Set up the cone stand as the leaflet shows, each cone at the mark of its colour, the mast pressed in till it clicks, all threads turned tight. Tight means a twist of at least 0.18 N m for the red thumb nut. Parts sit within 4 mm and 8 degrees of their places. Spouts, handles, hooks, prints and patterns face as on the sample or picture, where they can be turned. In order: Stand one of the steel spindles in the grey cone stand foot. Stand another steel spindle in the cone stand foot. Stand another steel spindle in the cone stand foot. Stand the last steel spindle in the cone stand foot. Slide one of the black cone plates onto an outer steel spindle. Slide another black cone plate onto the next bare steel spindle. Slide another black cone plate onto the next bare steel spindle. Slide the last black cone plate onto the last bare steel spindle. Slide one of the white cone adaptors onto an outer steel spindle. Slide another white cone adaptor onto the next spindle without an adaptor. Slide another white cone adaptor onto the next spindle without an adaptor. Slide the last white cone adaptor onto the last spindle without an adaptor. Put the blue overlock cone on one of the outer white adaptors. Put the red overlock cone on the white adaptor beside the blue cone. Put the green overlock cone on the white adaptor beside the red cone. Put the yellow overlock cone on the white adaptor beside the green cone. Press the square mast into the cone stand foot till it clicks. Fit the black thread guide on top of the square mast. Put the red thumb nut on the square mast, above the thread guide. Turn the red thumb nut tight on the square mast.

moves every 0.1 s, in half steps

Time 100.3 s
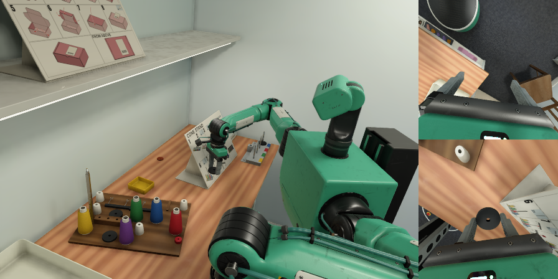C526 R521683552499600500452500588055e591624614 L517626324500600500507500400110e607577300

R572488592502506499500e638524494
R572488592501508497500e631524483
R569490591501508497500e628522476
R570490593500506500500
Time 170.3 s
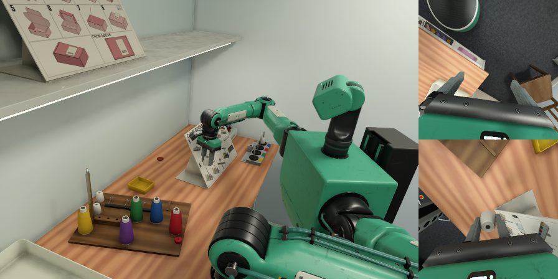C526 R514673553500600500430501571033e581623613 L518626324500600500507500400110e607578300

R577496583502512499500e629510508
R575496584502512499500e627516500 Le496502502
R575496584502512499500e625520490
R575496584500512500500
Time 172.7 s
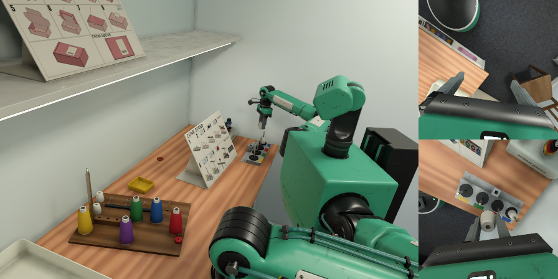C526 R594673669500600498476502597033e652628597 L518626324500600500507500400110e607578300

R528536569
R519550546e477514513
R511558528e484524509
R505548513
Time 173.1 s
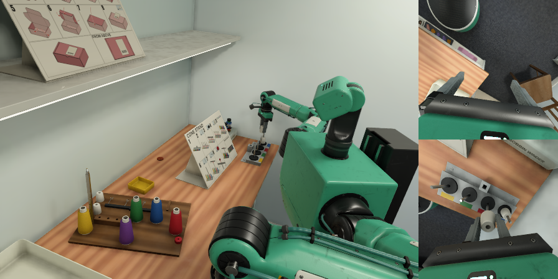C526 R598684678501600499476501597033e647631600 L518626324500600500507500400110e607578300

R499532503
R499516498
R499506498
hold
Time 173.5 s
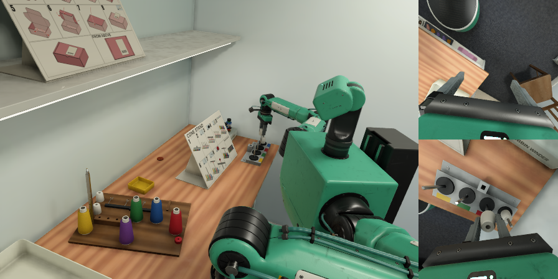C526 R598688678501600499476501597033e647632600 L518626324500600500507500400110e607578300

hold
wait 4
R501498497
R500498496
hold
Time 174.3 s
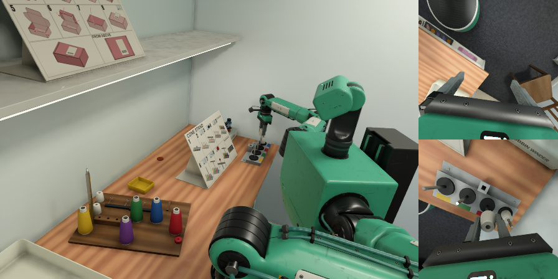C526 R598688678500600499476501597033e647632600 L518626324500600500507500400110e607578300

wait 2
R501500497
R501502493
R503504492
R503504492
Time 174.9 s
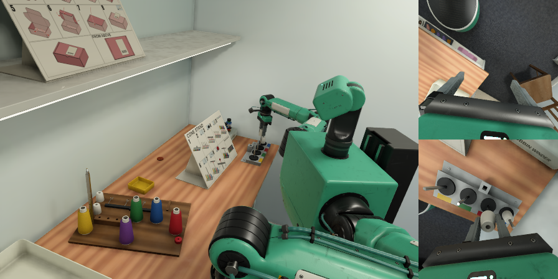C526 R598689677501600499476501597033e648632599 L518626324500600500507500400110e607578300

R502506495
R501510497
R502510499
R502508499
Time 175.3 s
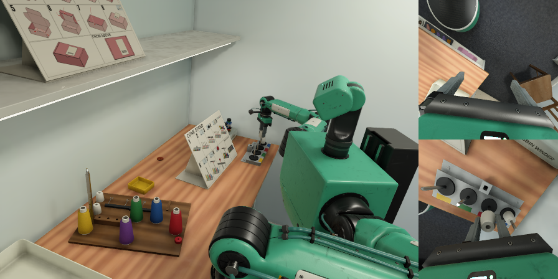C526 R598691677501600499476501597033e648633599 L518626324500600500507500400110e607578300

hold
hold
hold
R500512500
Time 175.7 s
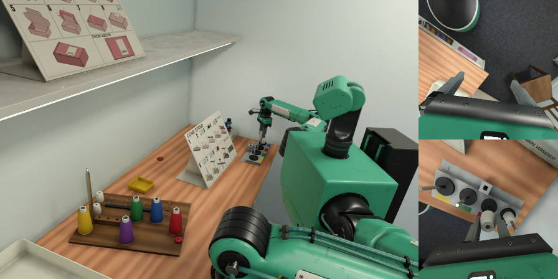C526 R598691677500600499476501597033e648633599 L518626324500600500507500400110e607578300

R500528500e497516499
R502546499e496526500
R503558501
R503560501
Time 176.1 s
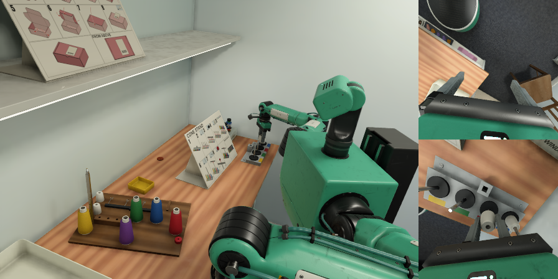C526 R598700677501600499476501597033e647637599 L518626324500600500507500400110e607578300

R502550499
R502534499
R502520499
R502508499
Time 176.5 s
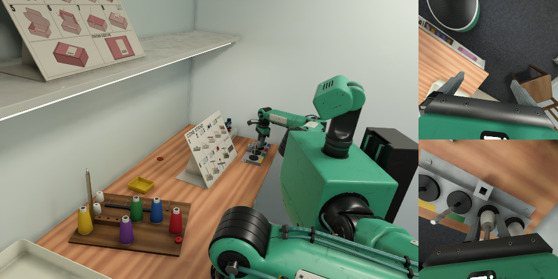C526 R598709677501600499476501597033e646639599 L518626324500600500507500400110e607578300

hold
hold
R499498498500500500510
hold
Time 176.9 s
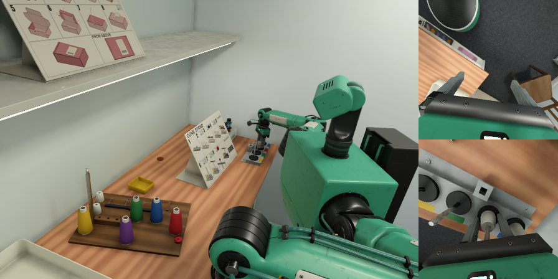C526 R598709677501600499476501597043e646639599 L518626324500600500507500400110e607578300

R502498499
hold
R502498499
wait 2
R500482500
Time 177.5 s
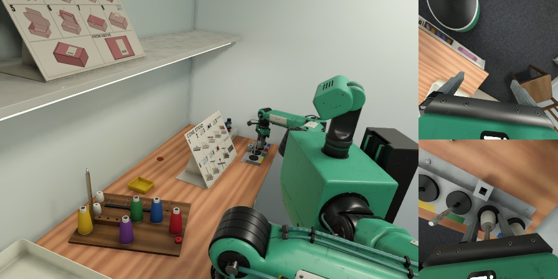C526 R598709677501600499476501597043e646639599 L518626324500600500507500400110e607578300

R502462499e506492498
R501436497e508482499
R501412497e510472498
R496398491e510466498
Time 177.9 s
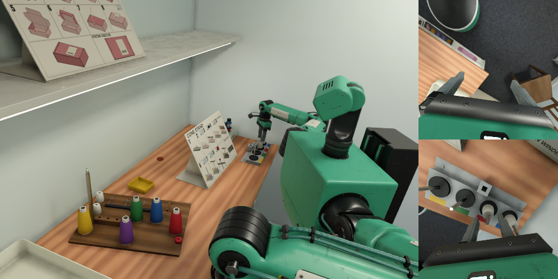C526 R598697677500600499476501597043e647636599 L518626324500600500507500400110e607578300

R491398478e515466494
R475418450e521476489
R460442423499500503500
R450464408500496504500
